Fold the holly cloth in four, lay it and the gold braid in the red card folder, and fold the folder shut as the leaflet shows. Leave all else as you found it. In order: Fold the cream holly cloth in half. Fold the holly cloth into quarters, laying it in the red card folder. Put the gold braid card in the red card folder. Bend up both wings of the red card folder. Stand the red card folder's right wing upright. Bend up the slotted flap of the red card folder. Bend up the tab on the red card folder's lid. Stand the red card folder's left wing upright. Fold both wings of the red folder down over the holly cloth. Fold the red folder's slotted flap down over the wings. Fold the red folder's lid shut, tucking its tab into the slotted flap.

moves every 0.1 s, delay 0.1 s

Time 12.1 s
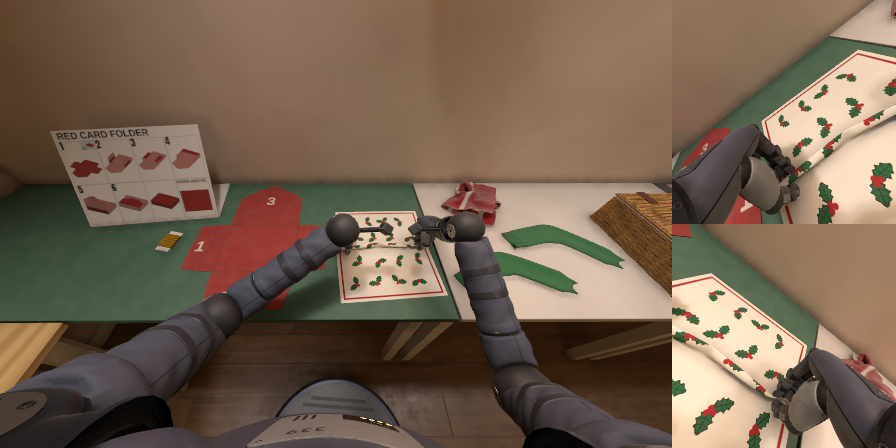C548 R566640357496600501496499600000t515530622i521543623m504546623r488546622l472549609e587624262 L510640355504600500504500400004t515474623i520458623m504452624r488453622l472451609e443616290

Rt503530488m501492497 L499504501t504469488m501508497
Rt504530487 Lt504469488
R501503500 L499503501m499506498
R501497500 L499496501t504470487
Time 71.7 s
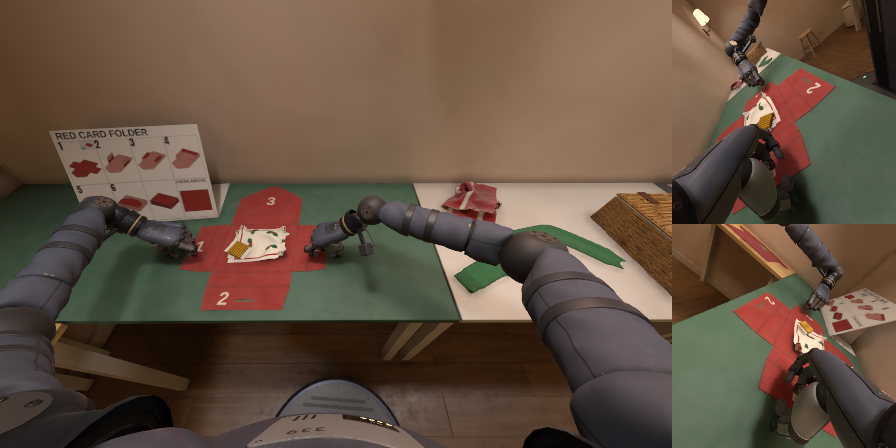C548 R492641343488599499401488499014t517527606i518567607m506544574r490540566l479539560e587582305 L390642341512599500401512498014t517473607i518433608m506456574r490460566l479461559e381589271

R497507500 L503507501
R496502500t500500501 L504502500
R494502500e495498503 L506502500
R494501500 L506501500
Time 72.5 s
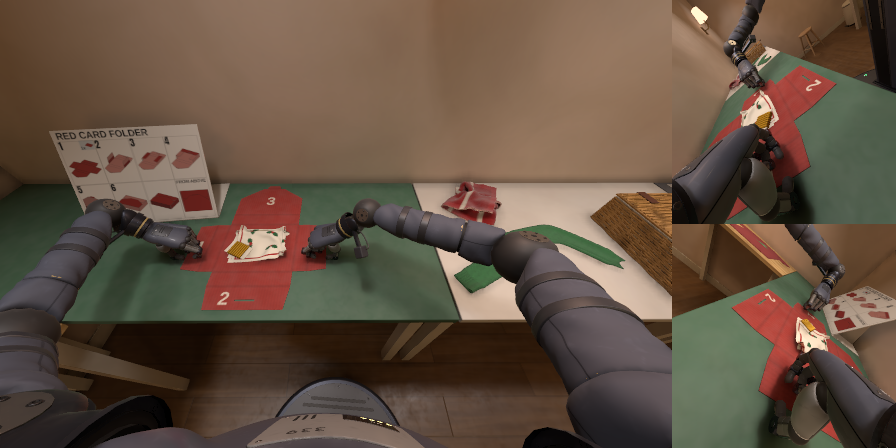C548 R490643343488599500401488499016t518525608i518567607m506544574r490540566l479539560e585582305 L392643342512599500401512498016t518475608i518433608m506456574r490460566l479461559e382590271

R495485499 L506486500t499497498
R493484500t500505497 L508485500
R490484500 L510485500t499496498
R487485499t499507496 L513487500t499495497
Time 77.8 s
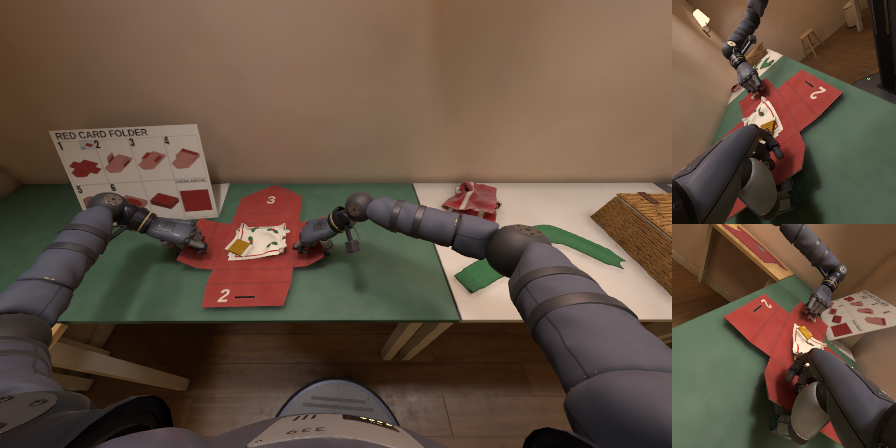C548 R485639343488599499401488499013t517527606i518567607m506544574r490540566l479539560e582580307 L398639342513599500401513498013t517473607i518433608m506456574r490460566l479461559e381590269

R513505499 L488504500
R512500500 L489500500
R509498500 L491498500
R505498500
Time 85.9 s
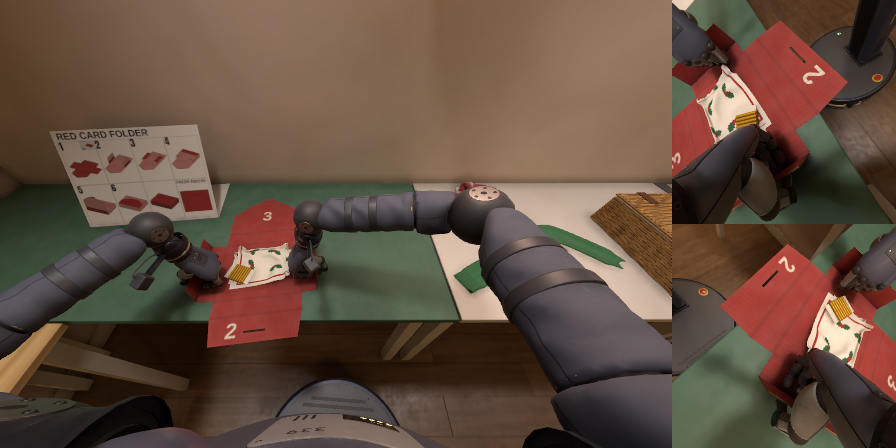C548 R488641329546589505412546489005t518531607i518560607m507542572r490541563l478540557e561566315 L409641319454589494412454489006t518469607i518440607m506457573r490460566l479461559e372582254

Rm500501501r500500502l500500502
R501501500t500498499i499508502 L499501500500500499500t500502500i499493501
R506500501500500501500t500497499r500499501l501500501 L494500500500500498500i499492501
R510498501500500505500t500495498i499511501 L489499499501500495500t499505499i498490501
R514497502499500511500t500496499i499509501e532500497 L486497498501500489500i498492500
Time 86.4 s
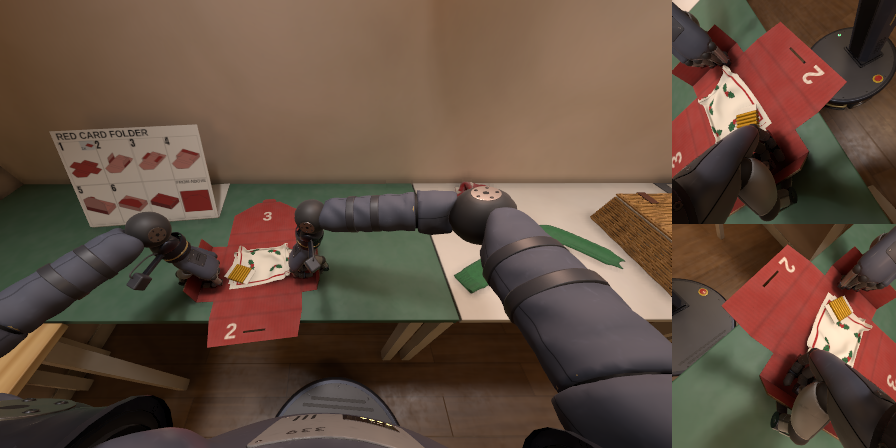C548 R489641329545589505411545489009t517529607i518564608m507543574r490541566l478540559e562566315 L409641318456589494411455489009t518471607i518436608m506457574r490460566l479461559e371581253

R515495502498500516500e542505493 L485495498502500484500t500503499i499495500
R514492502498500519500t500500501i500498500e544511489 L487494499502500483500t501500500i500500499
R512493501498500519500t499493501i499504499e540513487 L489493499502500483500t500499500i500504499
R509496501498500516500t498491501i499506499 L492489499502500482500t500499500i501505500
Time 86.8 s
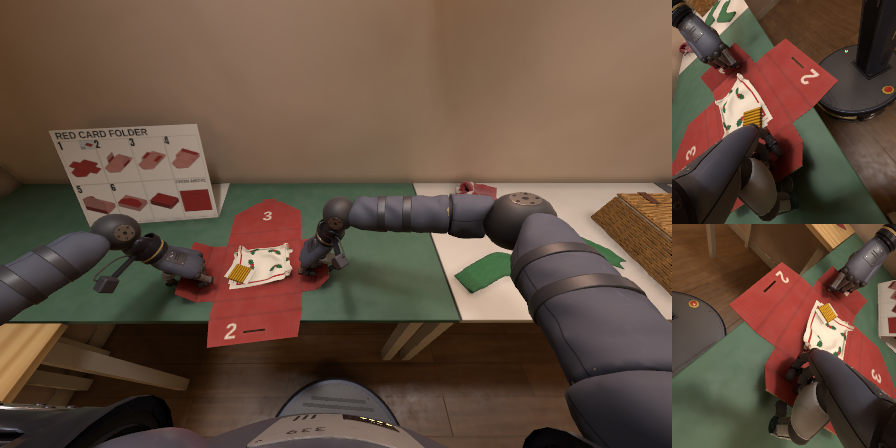C548 R494639329525597503404525488017t517525606i517572609m507543574r490540566l479540559e579568312 L404639317475597496404474488017t517474606i517428608m506457574r490460566l479461559e367570247

R504498501498500513500 L495484500502500482500t499504500i500498500
R501499500498500510500t500497500 L501476503502500484500e498491493
R500500499499500508500 L509473506502500488500e501506496
R500500500499500507500 L520476510501500493500t500502500
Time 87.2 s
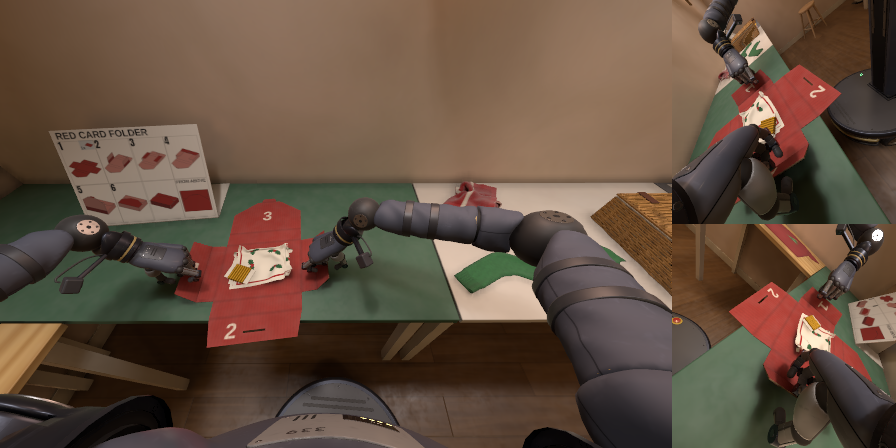C548 R495638329505600500401505488029t516517607i516577608m507543574r490540566l479540559e589573307 L403633318500600500401500488019t517476606i517429608m506457574r490460566l479461559e366563244

R499500500499500507500 L529484516500499496500
R499501501499500506500 L535494523499499499500e512540522
R498501500499500505500 L539502529500499501500
R498500500500500504500 L540506533500499503500
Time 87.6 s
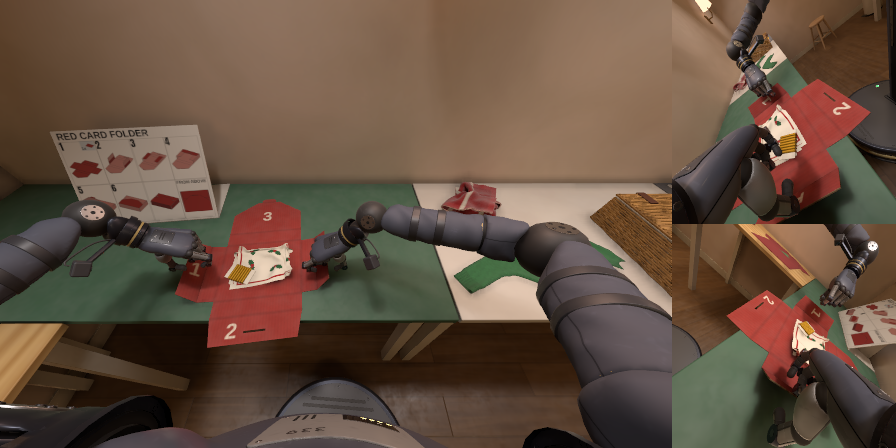C548 R494638329495600499401495488029t516517607i516577608m507543574r490540566l479540559e592577305 L414626325507600500401507487021t517478606i517428608m506457574r490460566l479461559e368573249

R498500499500500504500 L540508535500499503500
R498500499499500503500 L541511536500498503500
R498500500499500502500 L539514535500498504500
R497501500500500502500 L529518526
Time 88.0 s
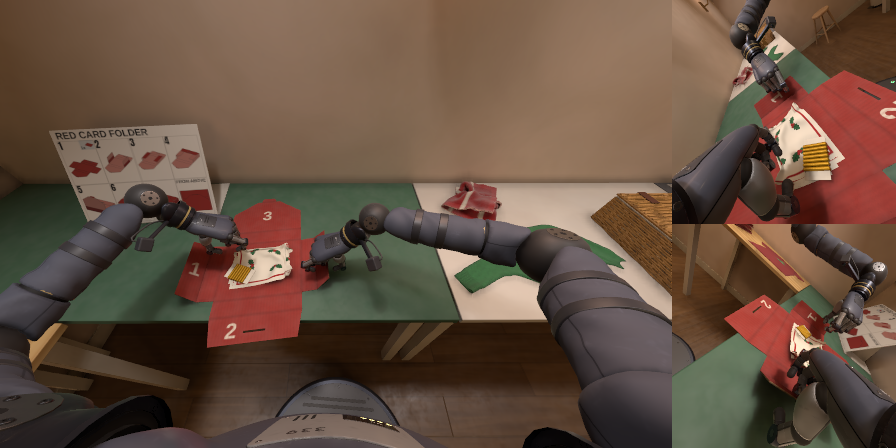C548 R493638329489599498401489488029t516517607i516577608m507543574r490540566l479540559e593579304 L431629340503600500401503485021t517478606i517428608m506457574r490460566l479461559e379589266

L518522516
R498501499 L509525507
R498501499 L505524503
R499502500 L503521501
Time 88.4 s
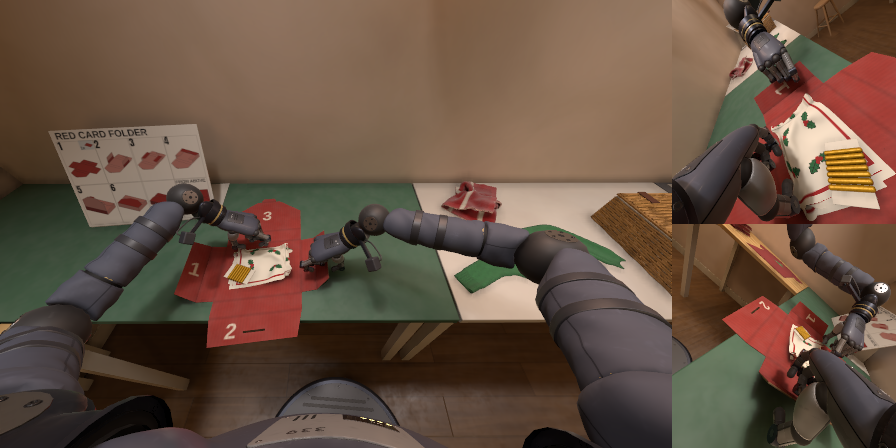C548 R492638329488599498402487488029t516517607i516577608m507543574r490540566l479540559e592580303 L440638348500600499401500484021t517478606i517428608m506457574r490460566l479461559e388596275

R500502500 L501517500
L500510500
hold
hold
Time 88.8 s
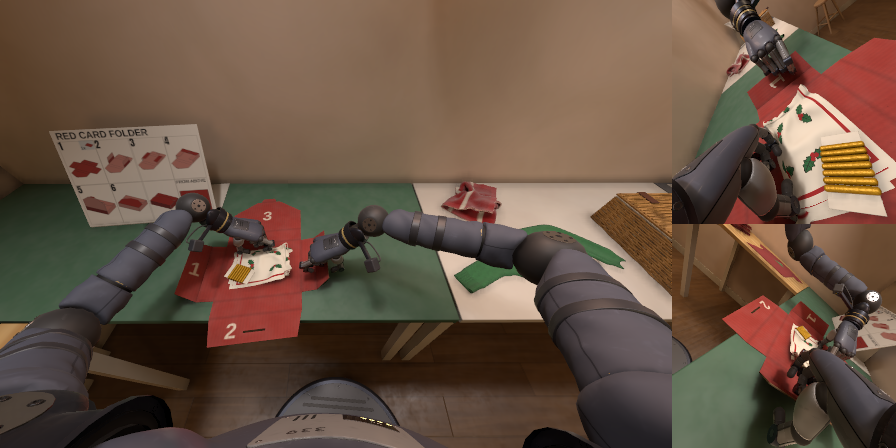C548 R492639329488599498402488488029t516517607i516577608m507543574r490540566l479540559e592580304 L441644349500600500401500484021t517478606i517428607m506457574r490460566l479461559e389599275

Lt500500501
hold
Li499500502
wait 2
R494503501500500503500 Lt500500501
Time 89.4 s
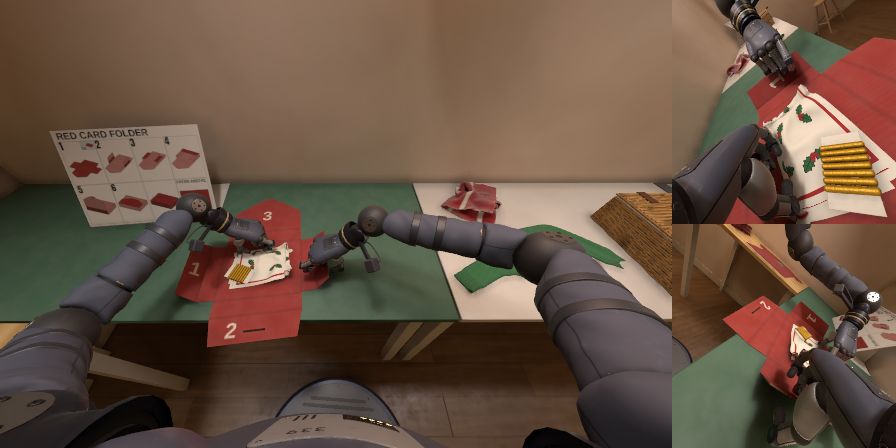C548 R492639329488599498402488488029t516517607i516577608m507543574r490540566l479540559e592580304 L441644349500600500401500484021t517478606i517428607m506457574r490460566l479461559e389599275

R488505500499500506500
R483508498499500507500
R480507498499500505500
R480500499500500497500
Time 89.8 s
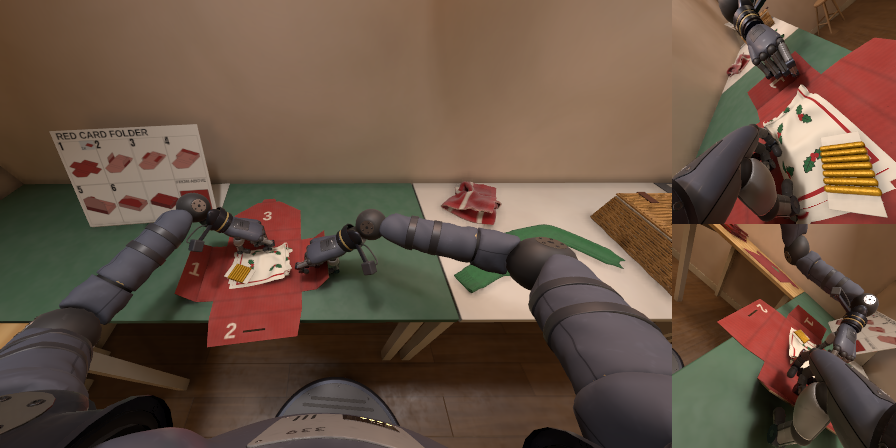C548 R487640329481598498403481488029t516517607i516577608m507543574r490540566l479540559e590584303 L441644349500600500401500484021t517478606i517428607m506457574r490460566l479461559e389599275

R482491499501500489500e478475519 Li499499502
R482487499502500483500
R481487499502500481500
R480491498502500481500
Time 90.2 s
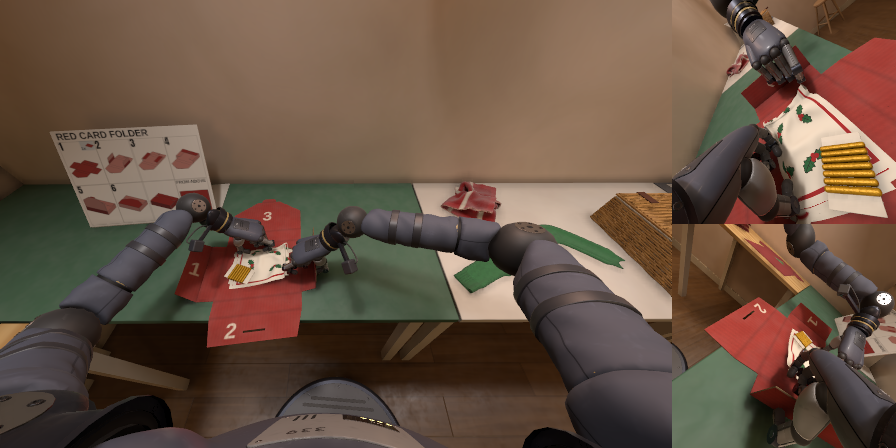C548 R480638328493600499401493488029t516516607i516577608m507543574r490540566l479540559e580577309 L441644349500600500401500484021t517478606i517429607m506457574r490460566l479461559e389599275

R479495498502500481500 Lt500499501i499498502
R480498498502500484500t498502499
R483501498502500488500t498503499 Li499497502
R490504499501500493500
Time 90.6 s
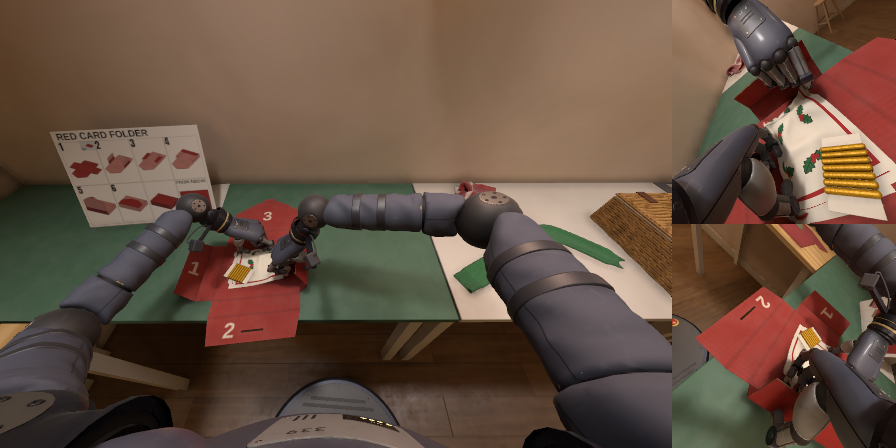C548 R473635327520598502403520488031t517514607i516577608m507543574r490540566l479540559e562567315 L440644349500600500401500484020t516478607i517429608m506457574r490460566l479461559e389599275

R496504501t498503499r500500501 Li499497502
Rt499503499 Lt501500501i499497502
R500502501
Rl500499500
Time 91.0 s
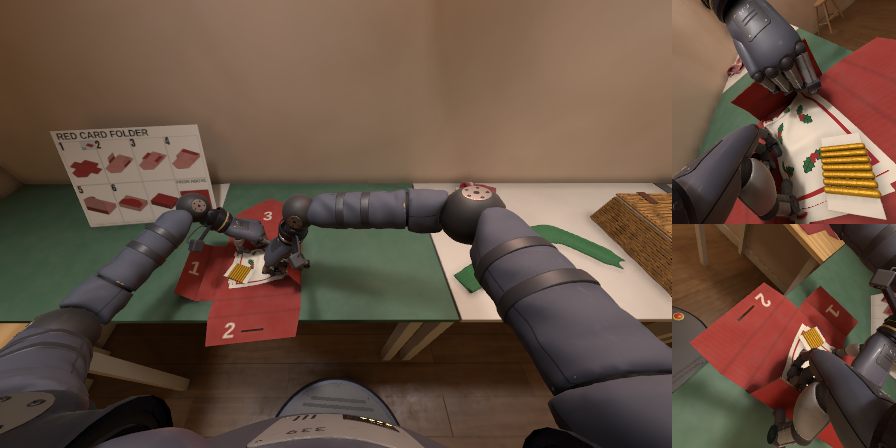C548 R471635327526596504404526488029t516517607i516577608m507543574r490540566l479540559e557566315 L440644349500600500401500484020t516478607i517429608m506457574r490460566l479461559e389599275

Li499496502
hold
Rt499501500
R501502501499500501500t499500500
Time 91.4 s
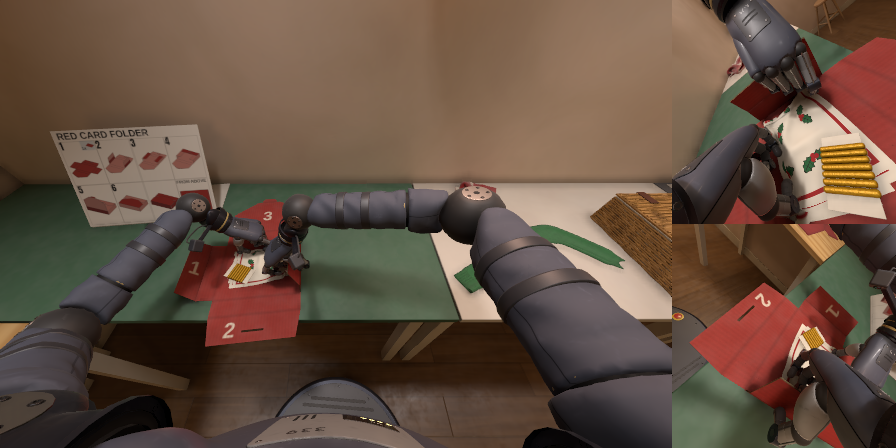C548 R471635327526596504404526488028t516517606i516577608m507543574r490540566l479539559e557566315 L440644349500600500401501484020t516478607i517428608m506457574r490460566l479461559e389599275

R507501502499500505500l500500501
R513500503498500510500
R520498501498500515500 Lt501501501
R523494496498500517500e550512490
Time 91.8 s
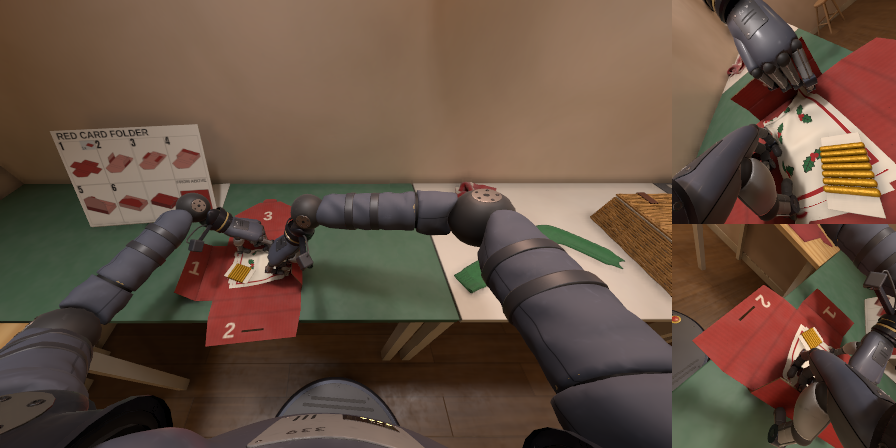C548 R474635327519598503403519488028t515517606i516577608m507543574r490540567l478539560e564567314 L441644349501600500401501484020t516478607i517428608m506457574r490460566l479461559e390599275

R522487485498500516500e549508488 Li499496502
R517481474498500513500t501499500e543502488
R511481465498500509500e533498490
R506484461499503504500 Lt501501500
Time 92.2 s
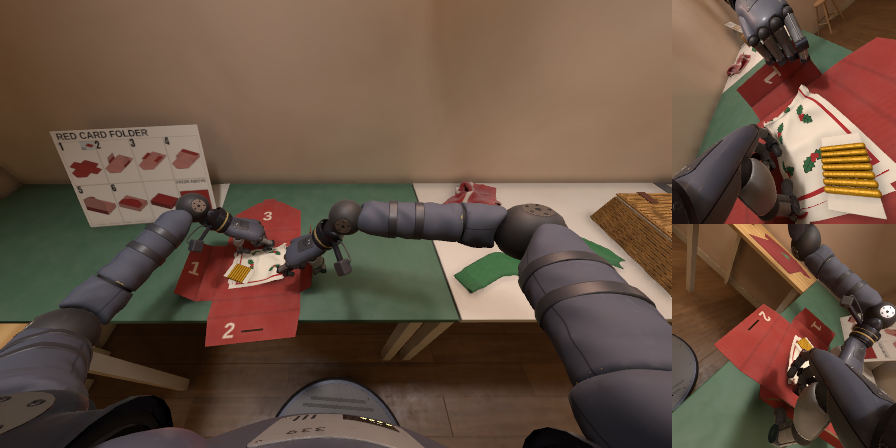C548 R481630321496600500401496488028t515517606i516577608m507543574r490540567l478539560e583571310 L440644349500600500401501484021t516478607i517428607m506457574r490460566l479461559e389599275

R501492462499509499500
R496498467499514495500
R492501474499517494500
R489501480499518495500 Lt501501501
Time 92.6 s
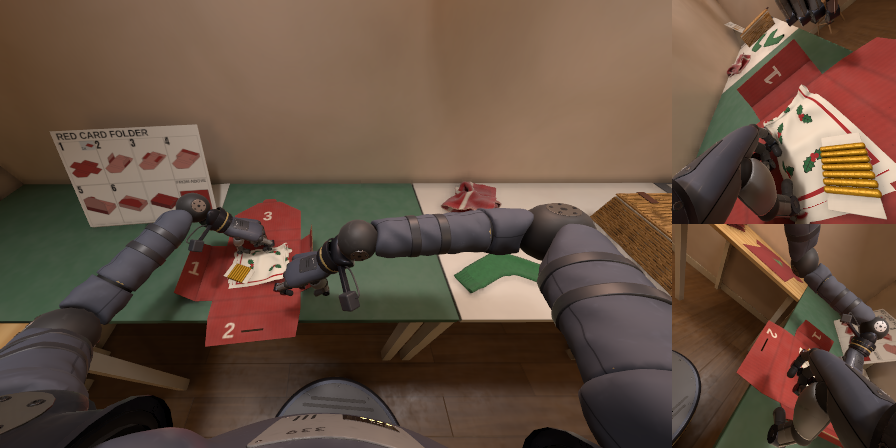C548 R483625305496600500400496499029t516517607i516577608m507543574r490540567l478539560e588569309 L440644349501600500401501484021t517478606i517428607m506457574r490460566l479461559e389599275

R484502485500518499500
R479504487501518501500
R475506487501518504500
R472509487502517507500
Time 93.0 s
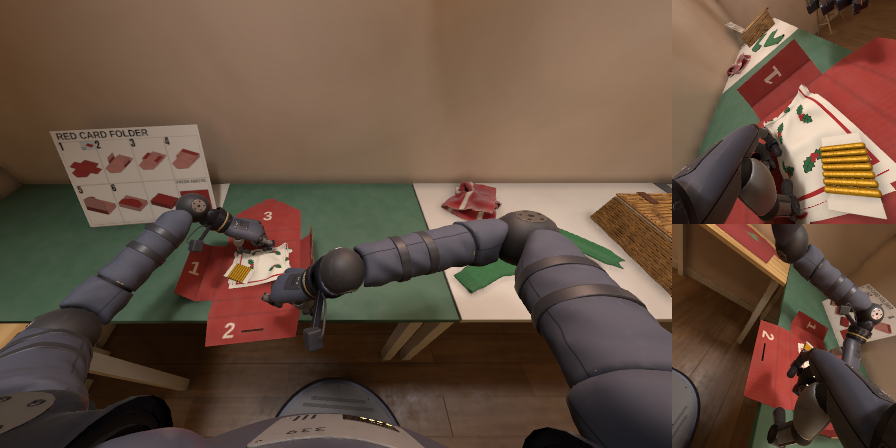C548 R477626297499600501403498525029t516517607i516577608m507543574r490540567l478539560e579576310 L440644349501600500401501484021t517478606i517428607m506457574r490460566l479461559e389599275

R471512487504516508500
R472515487505516508500
R475520489505515509500 Lt501501502i499495503
R480524491505513509500e482536478
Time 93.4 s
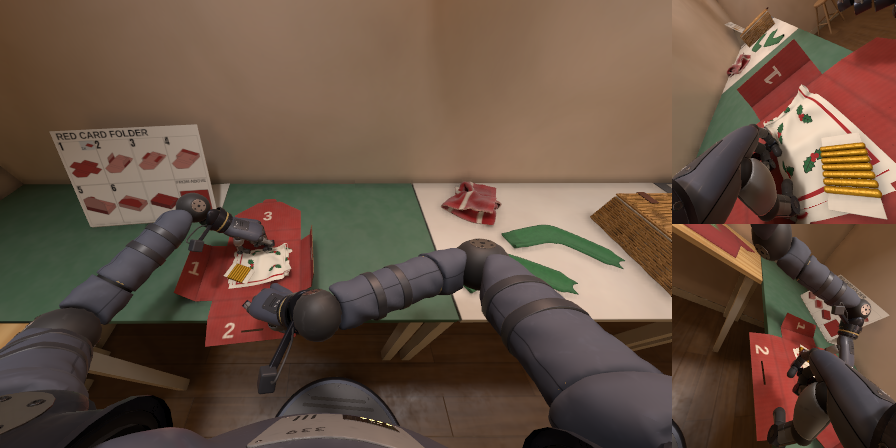C548 R464631291489599507413487548029t516517607i516577608m507543574r490540567l478539560e567591305 L441644349501600500401501484021t517478606i517428607m506457574r490460566l479461559e390599275

R489525495505509507500e491526482
R497525500504506504500e500518486
R500522502
R501517502501501501500
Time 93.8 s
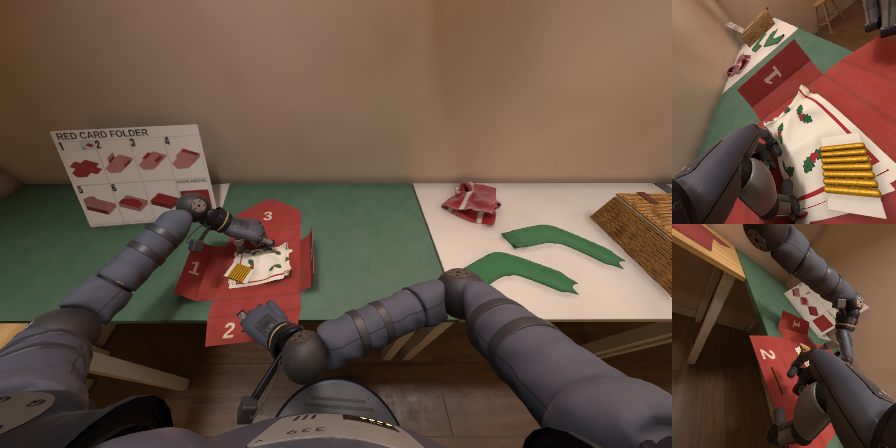C548 R459641289480597515423475559029t516517607i516577608m507543574r490540567l478539560e563603297 L441644349501600500401501484021t517478607i517428608m506457574r490460566l479461559e390599275

R501509502 Lt501501501
hold
hold
Li499496502
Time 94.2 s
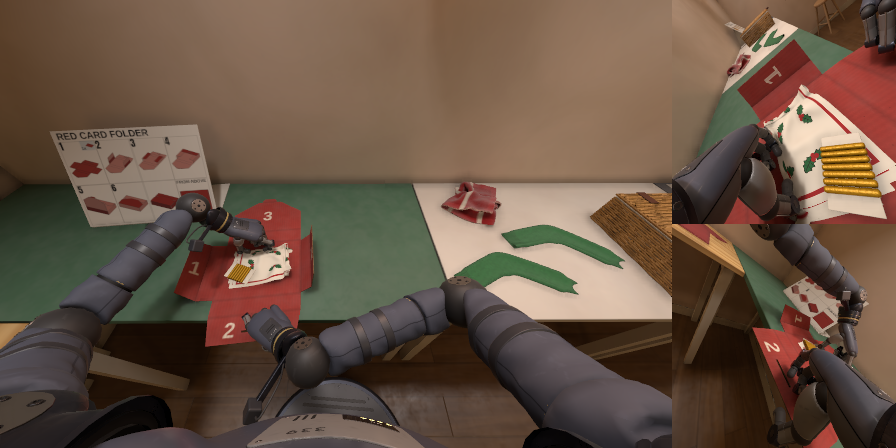C548 R459645289480597516424474559029t516517607i516577608m507543574r490540567l478539560e564606295 L441644349501600500401501484021t517478607i517428608m506457574r490460566l479461559e390599275

hold
hold
Lt501501500
R499500502
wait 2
R500501501 Lt501501501
R499502506500502500500
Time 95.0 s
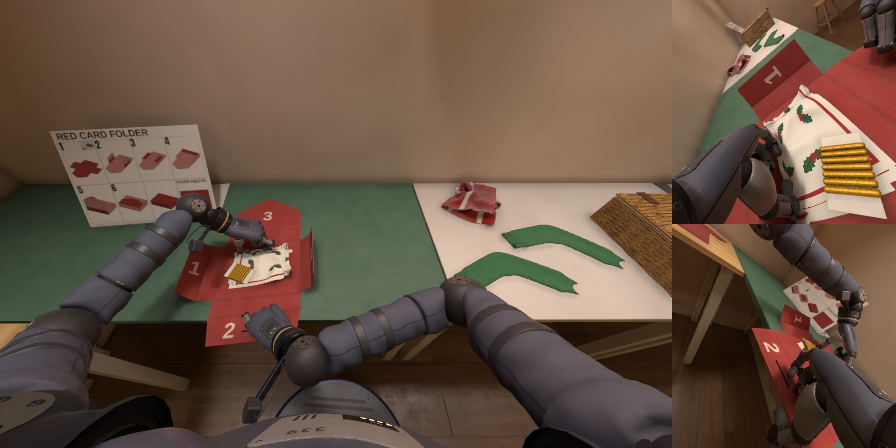C548 R459645290480597516424474559029t516517607i516577608m507543574r490540567l478539560e564606295 L441644349501600500401501484021t517478606i517428607m506457574r490460566l479461559e390599275

R497503511499505500500
R497502513498509498500
R499501513496513496500
R500500510492513493500
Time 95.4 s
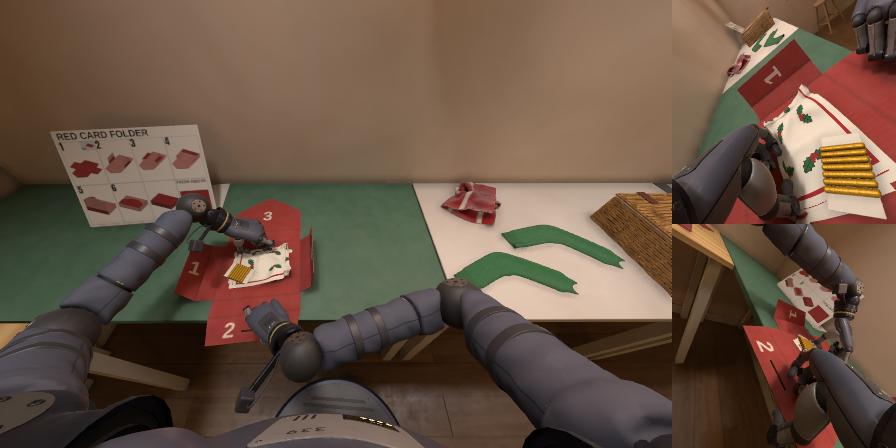C548 R458646294482597516429476567029t516516607i516576606m507543574r490540567l478539560e562606295 L440644349501600500401501484021t517478606i517428607m506457574r490460566l479461559e389599275

R501499507489512490500
R502499506487512489500t499501500i499502502e479505495
R502499505486512489500e479508492
R502499505485510489500i499502503e480503495
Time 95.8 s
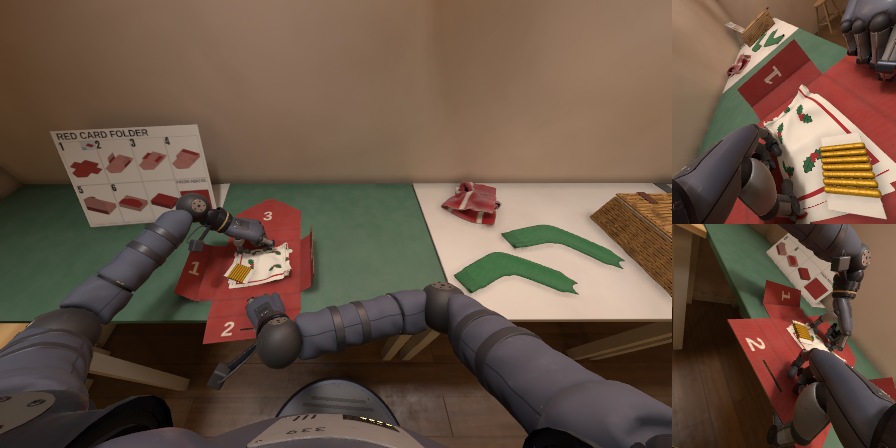C548 R459644296496600503441495581029t516516607i516577606m507543574r490540567l478539560e555608293 L441644349501600500401501484021t517478606i517428607m506457574r490460566l479461559e390599275

R503498505484509489500t500501499e481493503 Li499497503
R502498504483507489500t500501500i500499501r500500499l500500499e483486510
R502498504482504489500t500504500i500496500m500500498r500500497l501500498e484479515
R501497505481502489500t501506499i501494499m500500497l501500497e486474518
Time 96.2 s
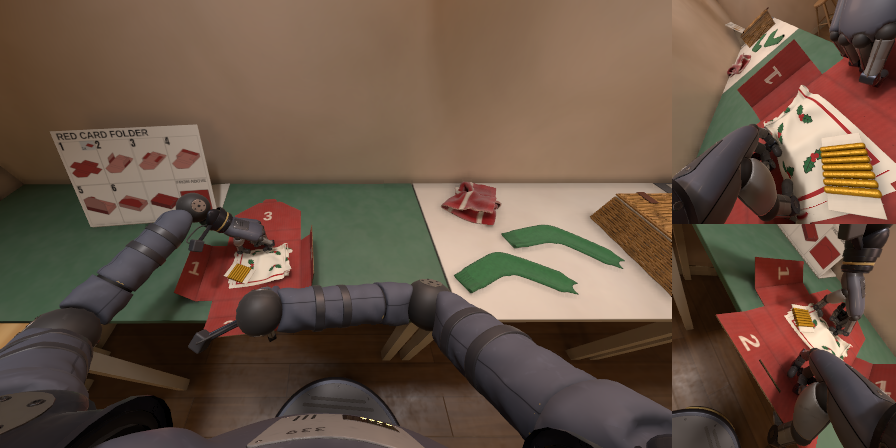C548 R460643296510598481452521585029t515516607i516577607m507543574r490540566l478539560e547606294 L441644349501600500401501484021t517478606i517428608m506457574r490460566l479461559e390599275

R501497506481502490500m500500497r500500497e487471519
R501497506482501490500i500495500m500500497r500500497l501500497e487471517
R501497507482500490500t500503499i500498501m500500497r500500497e486472514
R500497509484500491500m500500497r500500497l500500498e487475511 Li499496502
